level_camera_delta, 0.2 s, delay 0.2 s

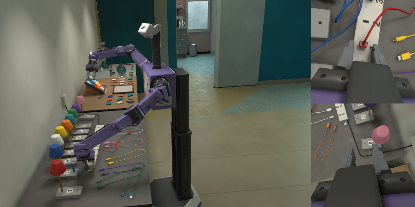R -572 605 2221, -7 77 -64, -100 -5 5, 40. L -440 890 1413, -5 76 65, 100 0 8, 39. Base. Camera 1757, -2 36 93, 100 4 0

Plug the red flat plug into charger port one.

R499500500 L499491493499500500501 B500500500
